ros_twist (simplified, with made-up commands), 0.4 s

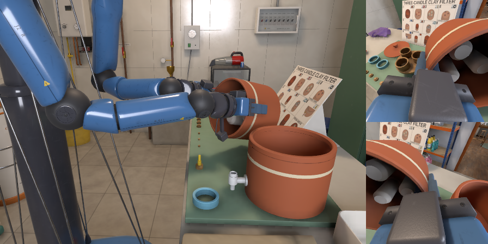R 588 191 1002, 67 71 -21, 74 -62 24, 11. L 454 319 1005, 68 70 -21, 65 -72 -27, 11. Base. Camera 610 -586 1223, -32 89 -33, 94 33 -1

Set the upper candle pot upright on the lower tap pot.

right_twist: {linear: {x: 0.023, y: -0.013, z: 0.110}, angular: {x: -0.38, y: 0.39, z: -0.12}}
right_gripper: {position: 0.000}
left_twist: {linear: {x: 0.040, y: 0.004, z: 0.109}, angular: {x: -0.37, y: 0.39, z: -0.12}}
left_gripper: {position: 0.000}
cmd_vel: {linear: {x: 0.000, y: 0.000}, angular: {z: 0.000}}
